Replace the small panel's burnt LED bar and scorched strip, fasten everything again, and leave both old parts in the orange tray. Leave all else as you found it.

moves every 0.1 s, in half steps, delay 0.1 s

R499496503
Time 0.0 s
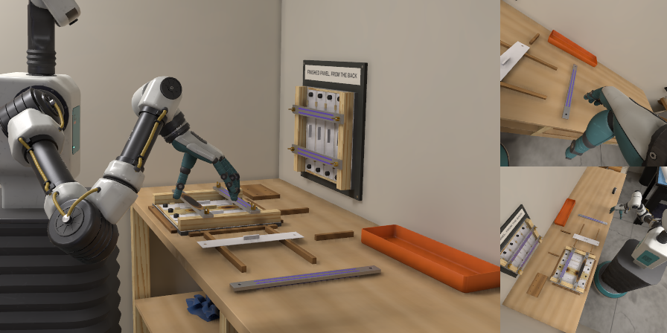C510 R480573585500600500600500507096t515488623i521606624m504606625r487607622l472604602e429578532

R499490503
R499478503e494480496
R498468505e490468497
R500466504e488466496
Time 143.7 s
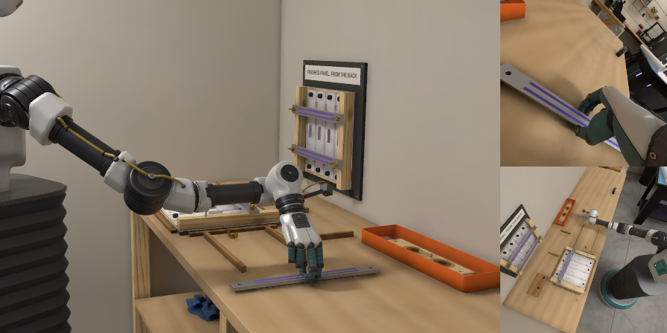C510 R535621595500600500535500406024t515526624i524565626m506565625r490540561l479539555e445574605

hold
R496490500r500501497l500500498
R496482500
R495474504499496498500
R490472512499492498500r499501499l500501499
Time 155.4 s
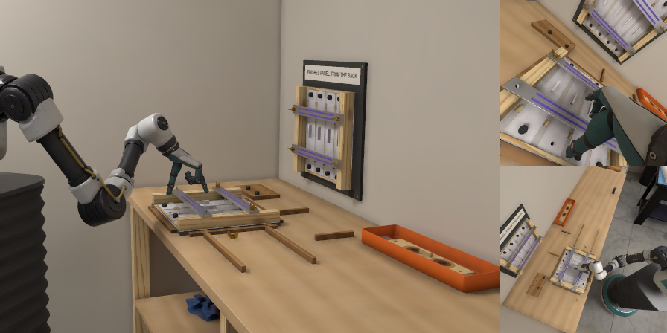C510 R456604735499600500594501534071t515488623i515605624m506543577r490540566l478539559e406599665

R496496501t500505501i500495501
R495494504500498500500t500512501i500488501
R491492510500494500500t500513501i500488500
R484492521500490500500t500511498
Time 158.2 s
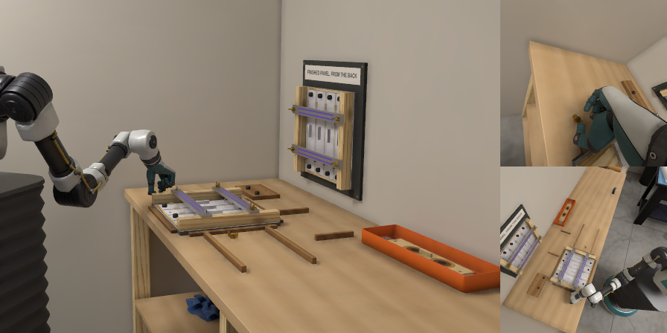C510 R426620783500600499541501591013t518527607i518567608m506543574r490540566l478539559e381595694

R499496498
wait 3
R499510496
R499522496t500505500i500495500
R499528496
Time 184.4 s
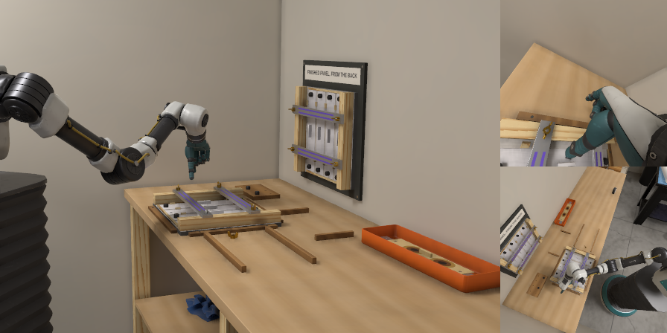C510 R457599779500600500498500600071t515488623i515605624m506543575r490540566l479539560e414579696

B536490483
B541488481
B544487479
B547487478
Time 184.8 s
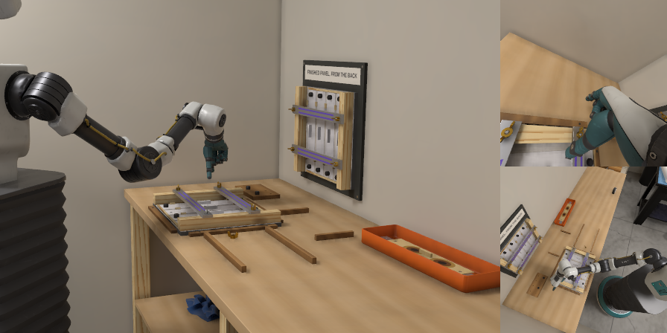C510 R472600786500600500503500600071t515488623i515605624m506543575r490540566l479539560e424579703

B546487478
B547486478
B545487478
B541488480
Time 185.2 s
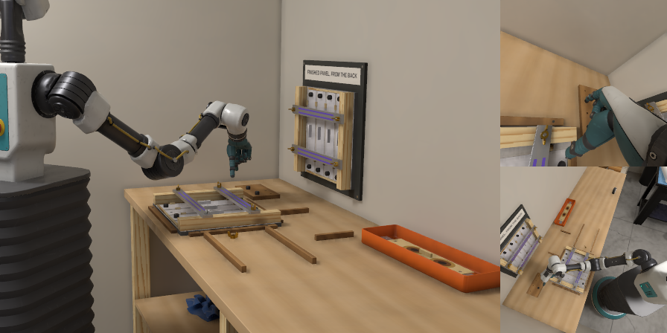C510 R492600792500600500510500600071t515488623i515605624m506543575r490540566l479539560e439579713

B536490483
B530491486
B524493489
B516495492
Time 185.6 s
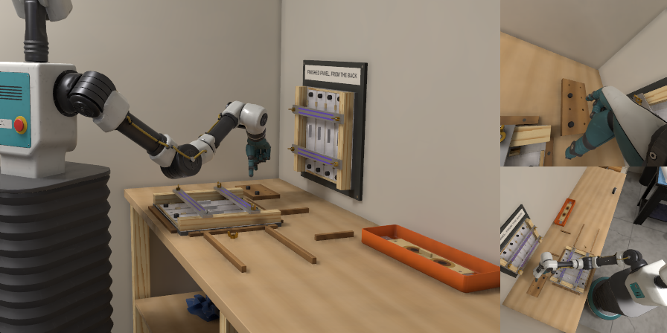C510 R507600796500600500515500599071t515488623i515605624m506543575r490540566l479539560e451579720

B508498496
hold
hold
hold
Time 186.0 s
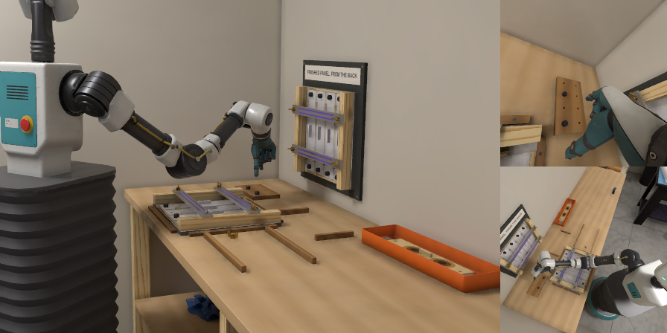C510 R510600797500600500516500599071t515488623i515605624m506543575r490540566l479539560e454579722

hold
hold
hold
hold
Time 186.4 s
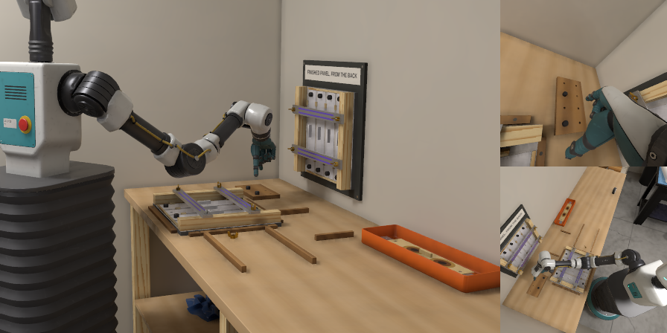C510 R510600797500600500516500599071t515488623i515605624m506543575r490540566l479539560e454579722

hold
hold
hold
R497498499t500504501i500498501
R497500499t500516501i500488502
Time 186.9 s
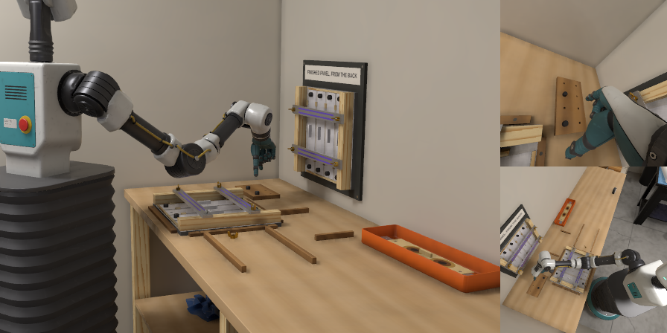C510 R510600797500600500516500599071t515488623i515605624m506543575r490540566l479539560e454579722

R497502499t500516499
R497506499t500513496i500487497
R496510500t500509490i500490491
R496514500t501511485i501488484
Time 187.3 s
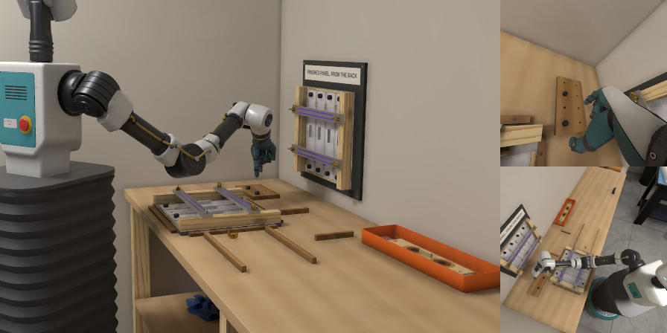C510 R510601797500600500516500599047t515505623i515591625m506543575r490540566l479539560e454579722

R496516501t501510487i501489486
R498520501t501512492i501490491
R498522501t500509497i501490497
R497526499i501494499
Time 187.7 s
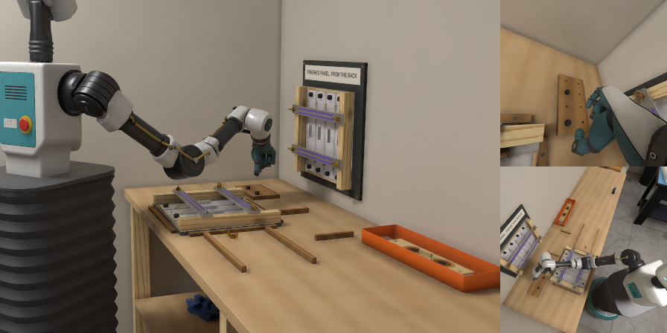C510 R510605797500600500516500599026t516518608i516576609m506543575r490540566l479539560e453580721

R496526500t500501500i501495500
R496526500i500497500
R498520501t501500500
R498520501t501503500
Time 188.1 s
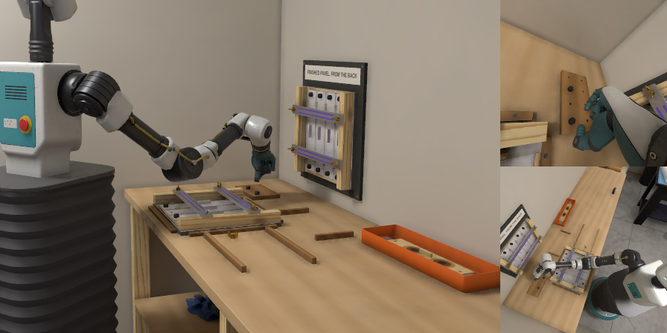C510 R510611797500600500516500599017t517523607i517568608m506543575r490540566l479539560e452582721

R497516499t500501499i500498499r500500499
R496514500t500503498i501495498m500500498r500500498l500500498
R496510500t500501499i500499499m500500499r500500499l501500500
R496510501t500503499i500498499m500500499r500500499l500500499
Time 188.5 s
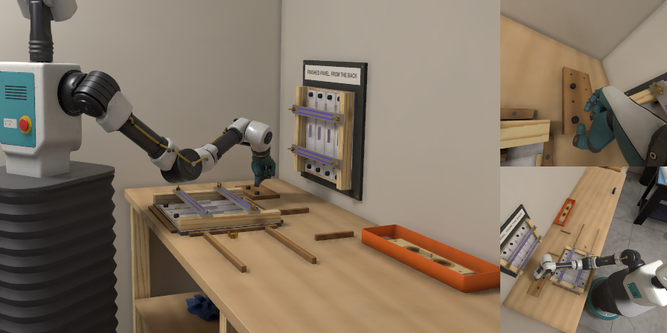C510 R510615797500600500516500599014t517525606i517566607m506543574r490540566l478539559e451583720

R498508501t500501501i499502501m500500501r500500501l500500501
R497504499t500500501
R497502499
hold
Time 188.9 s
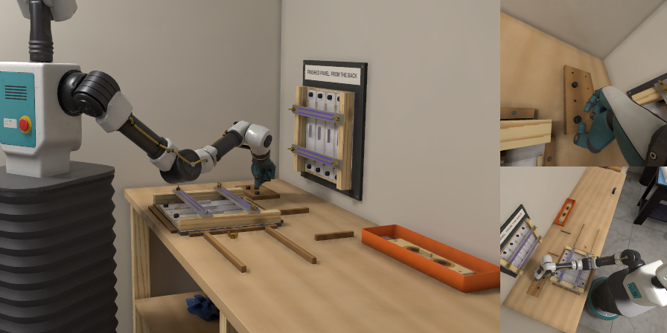C510 R510617797500600500516500599012t517527606i517566607m506543573r490540565l478539559e451583720

hold
hold
R497496499
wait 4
R497496497
hold
hold
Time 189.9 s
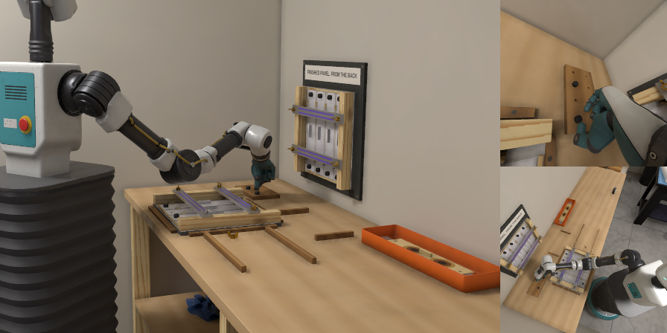C510 R510618797500600500516500599013t517527606i517567608m506543574r490540566l478539560e451583720

R497496499
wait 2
R497506499
R497516499t500505500i500495500
R496520500
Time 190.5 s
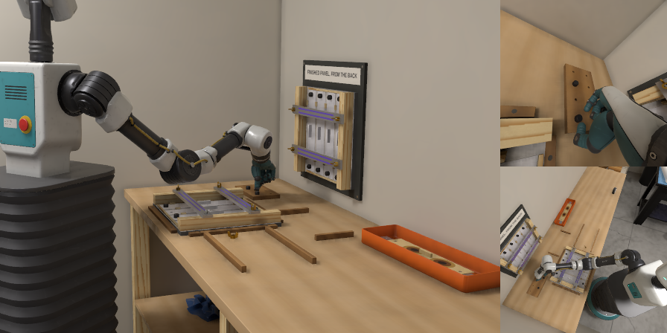C510 R510619797500600500516500599013t517527606i517566608m506543574r490540566l478539560e451583720

R496516501
R497508499t500502500i500495500
R497502499i500495500
Rt500502500i500495500
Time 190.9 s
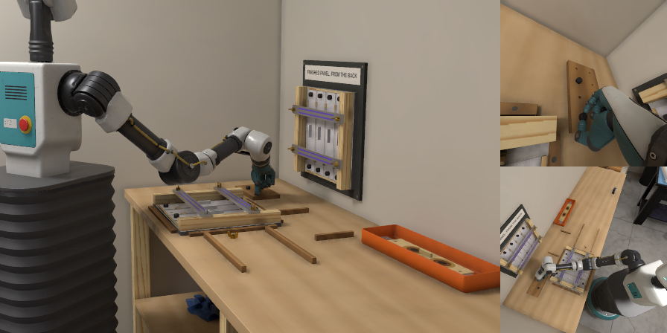C510 R510622797500600500516500599005t517532607i518561608m506543574r490540566l478539560e450584720

Rt500500499i500499499
Rt501503498i501497498m500500498r500500498l501500498
Rt501505496i501495496m500500497r500500497
Rt501505497m500500497l501500497
